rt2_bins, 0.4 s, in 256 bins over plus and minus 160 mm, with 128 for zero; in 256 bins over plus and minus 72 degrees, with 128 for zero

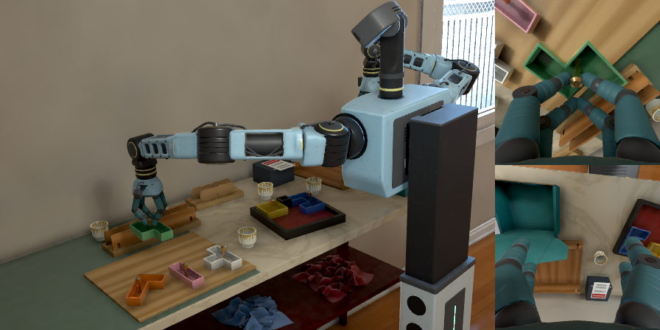R 337 -318 300, 0 0 -100, 0 100 0, 112, tips 19 -66 131, 19 66 131, -19 66 131, -19 -66 131. L 547 463 135, 0 0 -100, 82 58 0, 8, tips 19 11 130, 19 -13 130, -19 -5 131, -19 5 131. Base. Camera -835 1349 872, 69 -64 -34, -69 -72 -6

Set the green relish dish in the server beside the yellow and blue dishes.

0 128 128 128 128 128 128 0 128 128 128 128 128 128 128 128 128 128 128 128 124 111 128 128 128 121 255 128 128 128 128 128 128 128 128 128 128 128 128 128 128 128
